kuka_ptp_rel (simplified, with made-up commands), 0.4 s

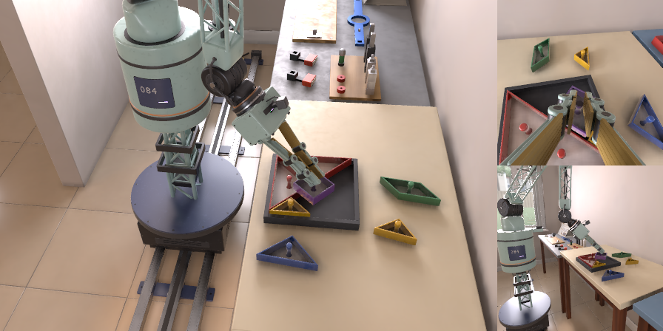R joints -38 47 138 -31 -48 -2, 511 543 118, 23 67 -71, 94 -33 -1, 14. Torso joints 187. Camera 1414 556 1015, -71 -14 -69, -16 99 -4

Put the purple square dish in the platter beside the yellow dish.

PTP_REL {A1 0.13, A2 1.09, A3 -0.34, A4 0.70, A5 -0.70, A6 -0.29}
GRIP(0.0)
